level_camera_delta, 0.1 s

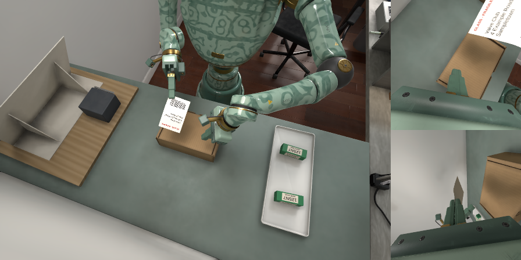R -101 583 409, 1 28 -96, 1 96 28, 0. L 10 667 292, -49 87 -1, -1 0 100, 0. Base. Camera 820, -3 90 43, 100 4 0

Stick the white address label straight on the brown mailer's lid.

R535538510499500500501 L500500500 B500500500
